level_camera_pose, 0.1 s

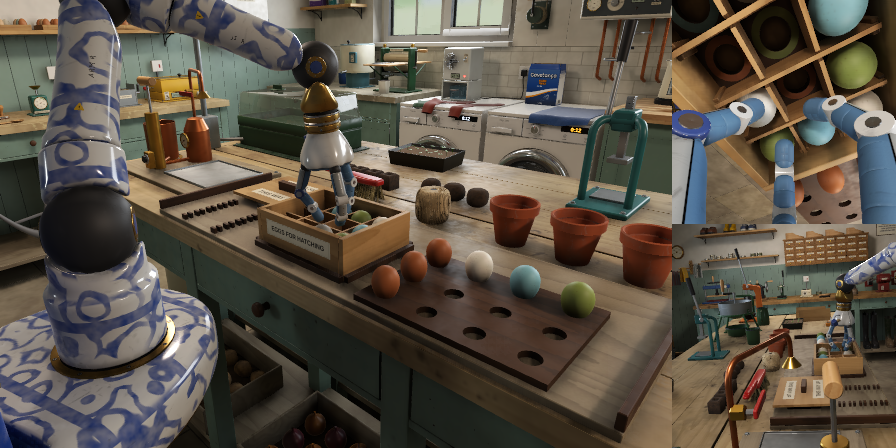R -9 293 801, 10 100 2, 98 -9 -19, 38, tips 0 -27 147, 23 13 146, -23 14 146. Base. Camera 386, -1 36 93, 100 2 0
R498573450510600502598491481038t500500500i500500500m500500500 B500500500

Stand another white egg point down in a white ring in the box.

R500575451513599502597488481038t500501500
